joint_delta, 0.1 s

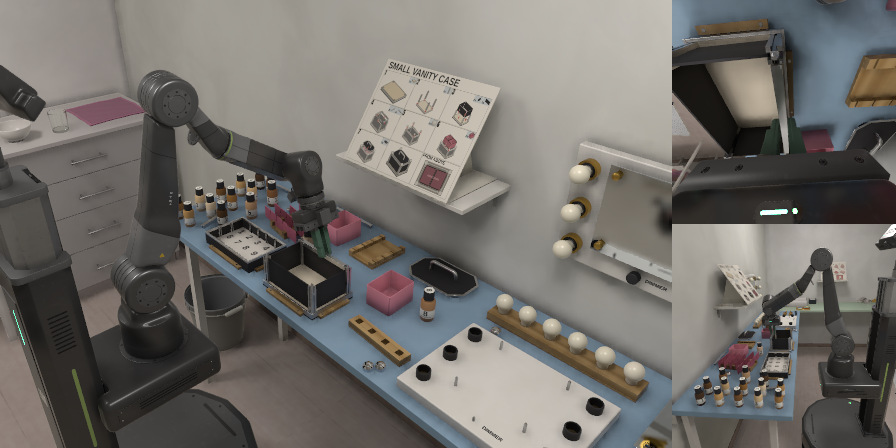R joints 7 23 99 -24 58 96, 462 -189 97, -1 -35 -94, 100 -2 0, 10. Torso joints 245. Base. Camera -386 -1127 908, 60 63 -50, 73 -69 0

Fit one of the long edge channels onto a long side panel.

R500501501499498501513 B500500500
